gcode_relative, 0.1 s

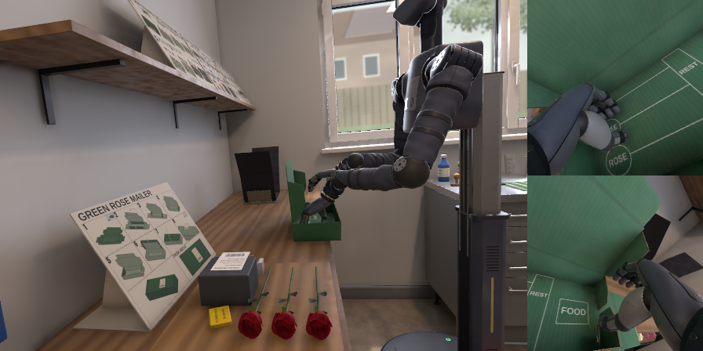R 461 -221 114, 35 -14 -92, 86 -35 38, 69, tips 15 4 125, 21 89 125, 4 88 125, -12 90 121, -28 91 109. L 492 32 17, -1 -5 -100, -100 1 1, 30, tips 15 -24 124, 21 -69 125, 4 -70 125, -13 -70 122, -27 -72 109. Base. Camera 498 1214 393, 15 -98 -13, -99 -14 -8

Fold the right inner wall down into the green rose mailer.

T1 G91 G1 X-8.8 Y-18.3 Z-2.2 A-0.4 B-1.7 C3.7 S58.6
T1 M100 (thumb) 0.5 7.1 -0.5
T1 M100 (index) -0.5 -1.6 0.0
T2 G91 G1 X0.0 Y0.0 Z0.0 A0.0 B0.0 C0.0 S38.4
